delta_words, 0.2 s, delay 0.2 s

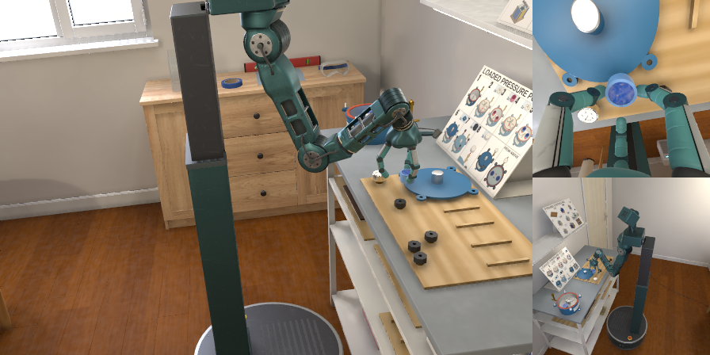R 339 708 1391, 0 100 -1, -60 -1 -80, 57, tips 0 -33 152, 28 16 154, -39 22 153. Base. Camera 782, -3 45 89, 100 8 0

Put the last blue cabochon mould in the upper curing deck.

R down 7 away 17 ccw 2 close 15t500503499i496498499m500500500
